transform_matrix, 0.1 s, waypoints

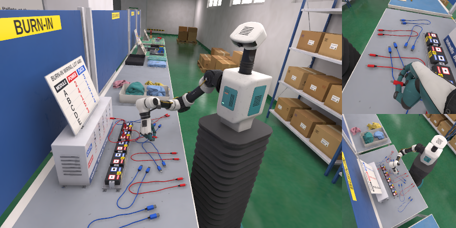R 334 -287 913, -47 9 -88, 67 68 -29, 0, tips 17 35 106, 20 55 108, 7 45 62, -11 43 55, -22 42 51. Base. Camera 877 637 1619, -52 -73 -44, -84 54 8
matrix: -0.572 0.669 -0.474 0.334 0.724 0.684 0.091 -0.287 0.385 -0.291 -0.876 0.913; gripper: 0.000; thumb: 0.017 0.035 0.106; index: 0.020 0.055 0.108; middle: 0.007 0.045 0.062; ring: -0.011 0.043 0.055; little: -0.022 0.042 0.051
base: 0.000 0.000 0.000

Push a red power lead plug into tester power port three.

matrix: -0.261 0.881 -0.395 0.373 0.931 0.338 0.139 -0.280 0.256 -0.331 -0.908 0.934; thumb: 0.020 0.052 0.097; index: 0.022 0.040 0.098; middle: 0.007 0.043 0.063; little: -0.021 0.042 0.051
base: 0.000 0.000 0.001
